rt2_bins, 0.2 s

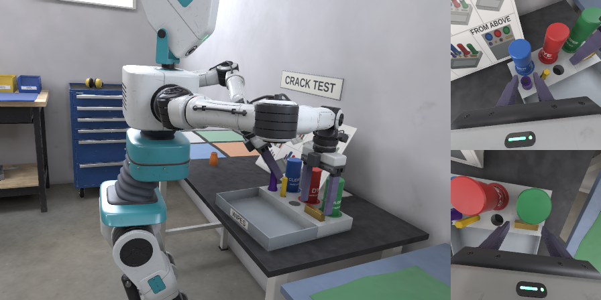R 450 -359 79, 0 -1 -100, 15 -99 1, 88. L 426 -155 104, 56 -10 -82, -17 -99 0, 41. Base. Camera -149 -1114 489, 35 89 -28, 94 -35 8

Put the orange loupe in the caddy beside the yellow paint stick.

0 125 132 151 128 127 135 86 122 131 154 128 128 128 173 128 128 128
